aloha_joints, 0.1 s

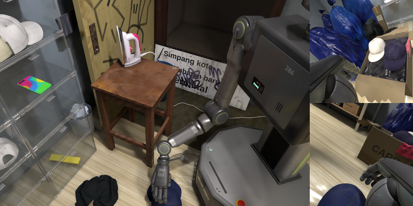R joints 8 -6 60 44 -55 -74, 478 -40 151, -8 20 -98, 54 83 12, 86, tips 18 4 148, 25 107 149, 5 108 149, -15 108 145, -32 105 130. L joints 10 45 117 38 -83 21, 568 452 538, 0 0 -100, -100 0 0, 114, tips 18 13 147, 25 -124 148, 5 -125 149, -15 -125 145, -33 -123 122. Torso joints 399. Camera 710 500 1375, -21 -69 -69, -96 28 1
[0.168, 0.790, 2.037, 0.661, -1.442, 0.373, 1.00, 0.018, 0.013, 0.147, 0.025, -0.124, 0.148, 0.005, -0.125, 0.149, -0.015, -0.125, 0.145, -0.033, -0.123, 0.122, 0.145, -0.104, 1.039, 0.766, -0.968, -1.291, 0.75, 0.018, 0.004, 0.148, 0.025, 0.107, 0.149, 0.005, 0.108, 0.149, -0.015, 0.108, 0.145, -0.032, 0.105, 0.130, 0.399]

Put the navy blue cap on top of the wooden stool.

[0.168, 0.789, 2.037, 0.660, -1.442, 0.372, 1.00, 0.018, 0.013, 0.147, 0.025, -0.124, 0.148, 0.005, -0.125, 0.149, -0.015, -0.125, 0.145, -0.033, -0.123, 0.122, 0.202, -0.090, 0.795, 0.925, -0.804, -1.480, 0.59, 0.018, 0.015, 0.148, 0.025, 0.097, 0.149, 0.005, 0.098, 0.149, -0.015, 0.098, 0.145, -0.033, 0.095, 0.130, 0.399]
